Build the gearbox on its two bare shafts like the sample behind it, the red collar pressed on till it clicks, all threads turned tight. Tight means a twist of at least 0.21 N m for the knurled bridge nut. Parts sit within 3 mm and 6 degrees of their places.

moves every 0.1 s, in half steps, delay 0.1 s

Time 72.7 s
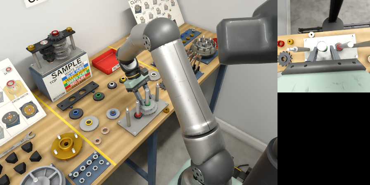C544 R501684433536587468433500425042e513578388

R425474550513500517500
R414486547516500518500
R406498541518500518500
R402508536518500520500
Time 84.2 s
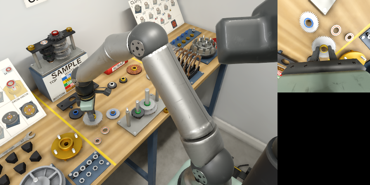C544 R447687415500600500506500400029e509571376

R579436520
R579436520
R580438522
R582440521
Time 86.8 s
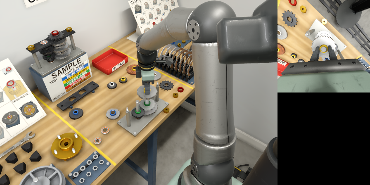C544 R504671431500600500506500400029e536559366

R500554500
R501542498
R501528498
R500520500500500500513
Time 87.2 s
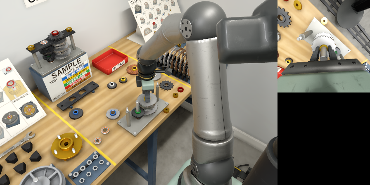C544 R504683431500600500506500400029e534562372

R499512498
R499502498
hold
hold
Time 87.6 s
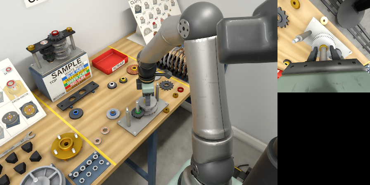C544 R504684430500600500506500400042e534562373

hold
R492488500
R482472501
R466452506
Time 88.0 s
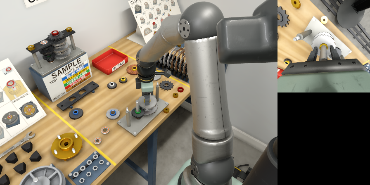C544 R502681431500600500506500400042e534562372

R454440514
R450440530
R452452548
R456468568
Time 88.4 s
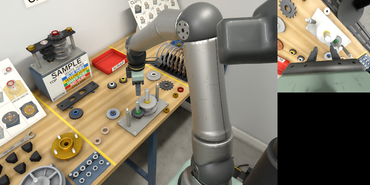C544 R491669437500600500506500400042e531562372

R460482581
R463496591
R466506594
R468516595
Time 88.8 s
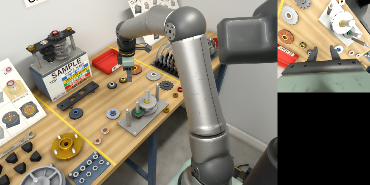C544 R482667456500600500506500400042e525571386

R470522595
R471530592
R473538585
R476550572
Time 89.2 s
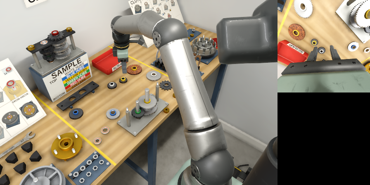C544 R476674477500600500506500400042e518588401

R481562556
R488568537
R494566521
R496548507
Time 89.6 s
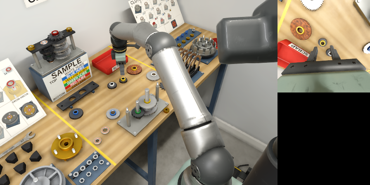C544 R473688485500600500506500400042e514602410

R499530502
R502514499
hold
hold
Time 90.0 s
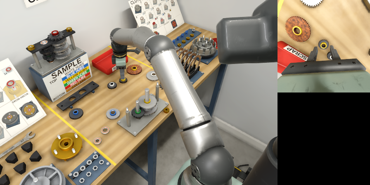C544 R473692486500600500506500400042e514604411

hold
hold
R498514501
R498530501
R501534502
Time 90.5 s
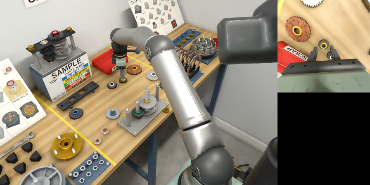C544 R473694486500600500506500400042e514605411

R500526500
R500516500
hold
hold
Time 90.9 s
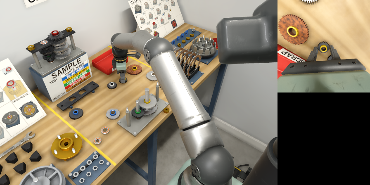C544 R473699486500600500506500400042e513607412

R500498500500500500471
hold
hold
R500500500
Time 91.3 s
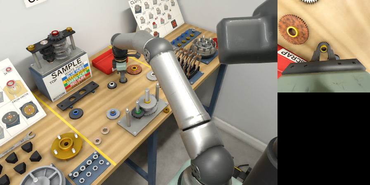C544 R473699486500600500506500400024e513607412

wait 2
R503488495
R504472484
R511456461
R518446440
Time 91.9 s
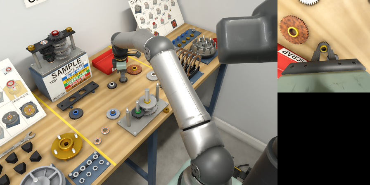C544 R473695483500600500506500400024e515600408

R522444427
R524448420
R525452415
R526452413
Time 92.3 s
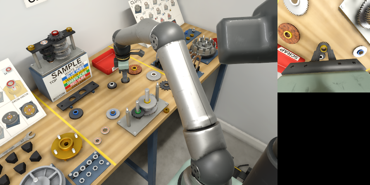C544 R479683467500600501506501400024e521581395

R524454413
R524456413
R525460411
R525464411
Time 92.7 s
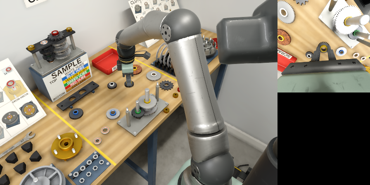C544 R485673447500600501506501400024e527567379

R525468409
R525470411
R522478420
R518488434
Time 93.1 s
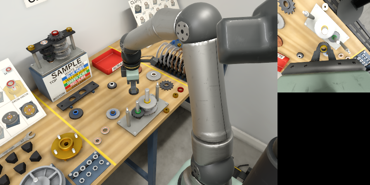C544 R491667427500600501506501400024e533558362

R512498457
R505504475
R501504489
hold
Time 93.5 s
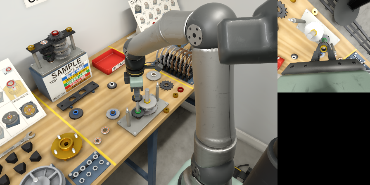C544 R493666419500600500506500400024e535556357

hold
R501500502
hold
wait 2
R500506500
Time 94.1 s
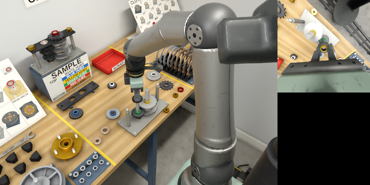C544 R493666419500600500506500400024e535556357

R499514502
R499518502
R500522500
R501534498
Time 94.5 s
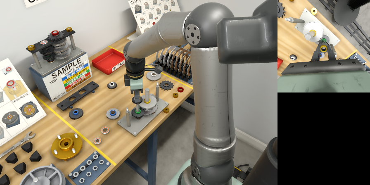C544 R493670419500600500506500400024e534557359

R500550500
R500554500
R500548500
R500536500
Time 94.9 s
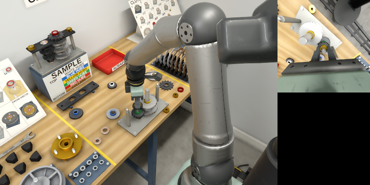C544 R493680419500600500506500400024e531560366

R500524500500500500513
R500510500
hold
hold
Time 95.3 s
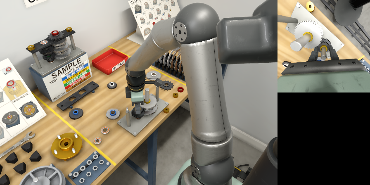C544 R493685419500600500506500400037e530561368

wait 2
R494486500
R484472503500500500509
R460466506
R437470513
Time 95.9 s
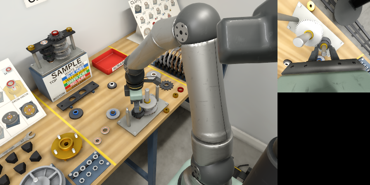C544 R490681419500600500506500400046e529560366

R421482524
R416496532
R423518527
R435536520
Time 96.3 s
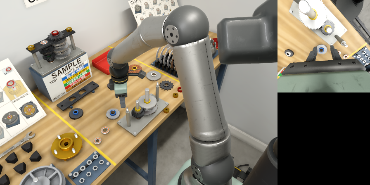C544 R473678424500600500506500400046e521565373

R453552510
R472560504
R487548500
R496530499
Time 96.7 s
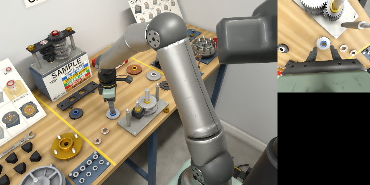C544 R464689426501600500506500400046e513572380

R500514500
hold
hold
hold
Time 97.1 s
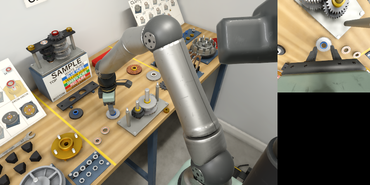C544 R463692426500600500506500400046e513573381

hold
R500514500
R502528499
R502532499
R500528500
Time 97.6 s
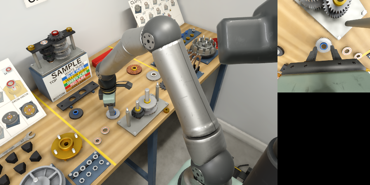C544 R464696426500600500506500400046e511575383

R500516500
hold
hold
R500500500500500500472
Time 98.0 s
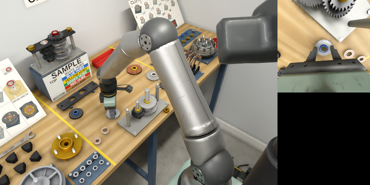C544 R464699426500600500506500400046e511576384

hold
hold
hold
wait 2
R502484501
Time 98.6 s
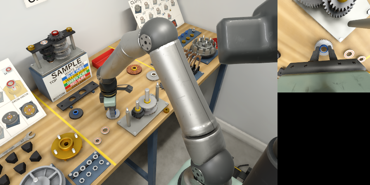C544 R464699426500600500506500400029e511576384

R506462500
R520434502
R533412505
R545404505
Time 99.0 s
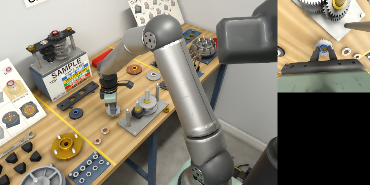C544 R467689427500600500506500400029e517569378

R556408506
R565414508
R571420508
R578434508
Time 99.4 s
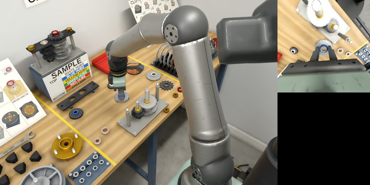C544 R480668428500600500506500400029e529560367

R582452509
R583472506
R577488506
R554502505
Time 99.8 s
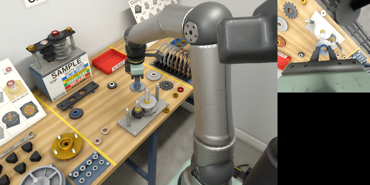C544 R498659430500600500506500400029e537557360

R526512503
R509510502
hold
hold
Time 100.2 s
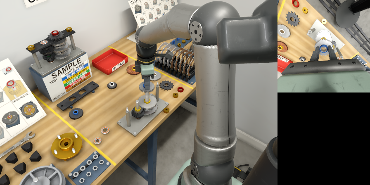C544 R504661431500600500506500400029e537557360

hold
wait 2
R500506500
R500514500
R500520500
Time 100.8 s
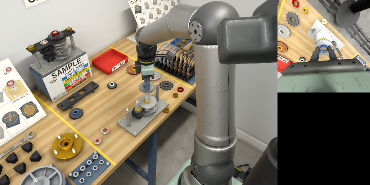C544 R504663431500600500506500400029e537557361

R500522500
R502536499
R500552500
R500556500
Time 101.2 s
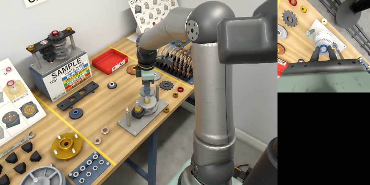C544 R504671431500600500506500400029e536559365

R499552498
R499538498
R500524500500500500513
hold
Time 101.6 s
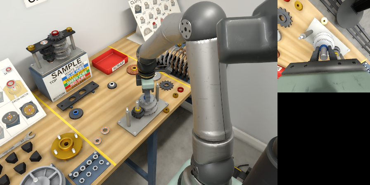C544 R504680431500600500506500400035e534561370

R500502500
hold
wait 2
R494486500
R483470499
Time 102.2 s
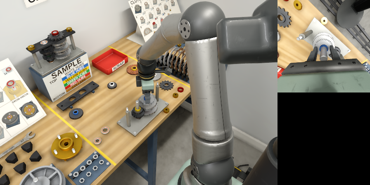C544 R504680430500600500506500400042e534561370

R468448497
R454432499
R441432499
R432446497
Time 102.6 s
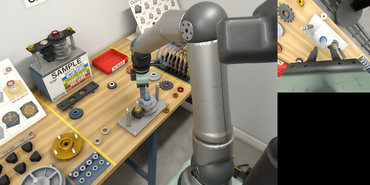C544 R496668430500600500506500400042e533559365

R420468499
R412490499
R406508501
R404520500
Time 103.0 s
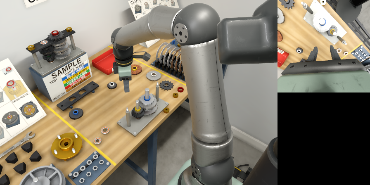C544 R477662430501600500506500400042e526562369

R403530498
R403534498
R406538499e449540538
R408542499
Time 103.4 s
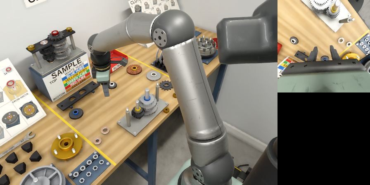C544 R455669429501600500506500400042e514570377

R410544498
R410546498
R412548499
R416550498
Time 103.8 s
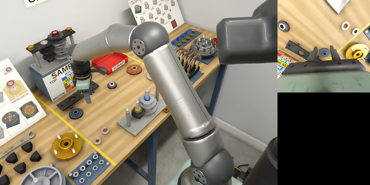C544 R435679429501600500506500400042e499582383

R428552497
R445548498
R468538499
R485526500
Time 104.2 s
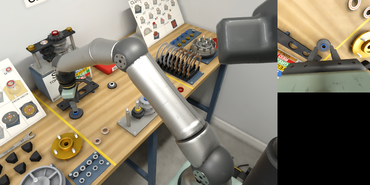C544 R421690428501600500506500400042e489593386

R496512501
hold
hold
hold
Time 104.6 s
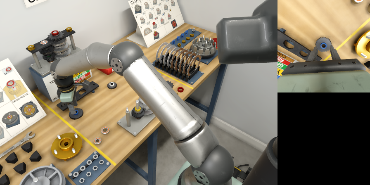C544 R420692428500600500506500400042e489594386

hold
R498514501
R498528501
R498532501
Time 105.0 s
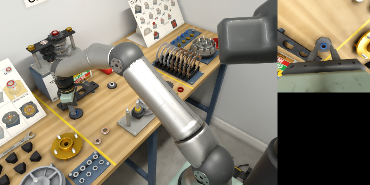C544 R419695428500600500506500400042e488595386

R500526500
R500516500
hold
hold
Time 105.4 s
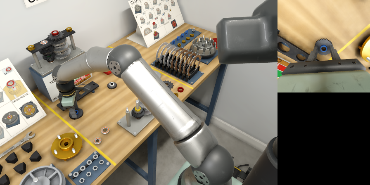C544 R419699428500600500506500400042e487597387

R500500500500500500471
hold
hold
hold
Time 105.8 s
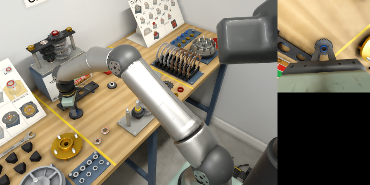C544 R419699428500600500506500400024e487597387

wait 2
R506484500
R516468499
R540452494
R564442491
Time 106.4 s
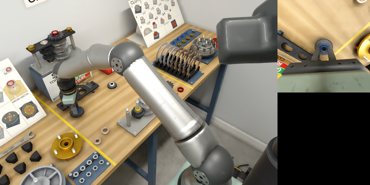C544 R424693428500600500506500400024e491591386

R582440488
R590448487
R592452487
R594454486
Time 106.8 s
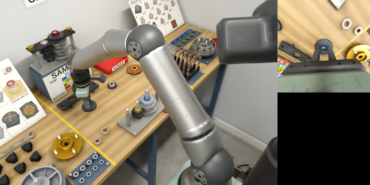C544 R443681425500600500506500400024e506575380

R594454486
R592454487
R594456486
R597460488
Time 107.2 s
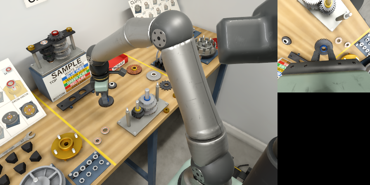C544 R464672422500600500506500400024e521564371

R598466487
R596472486
R588480488
R574490490
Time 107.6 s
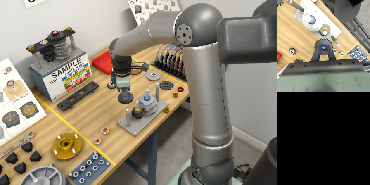C544 R485665419500600500506500400024e532557360

R550500493
R528506496
R512506498
hold
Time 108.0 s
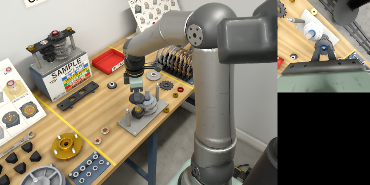C544 R493666418500600500506500400024e535556357

hold
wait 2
R496506501
R496512501
R498516501
